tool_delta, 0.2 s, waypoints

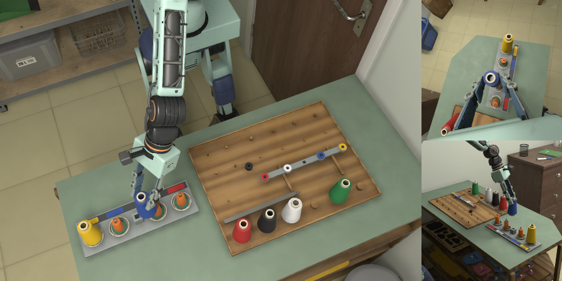R -188 1013 403, -29 90 -33, -76 0 65, 40. Base. Camera 1221, -2 87 48, 100 2 0

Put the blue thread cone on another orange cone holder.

R555554538498501506492 B501500501
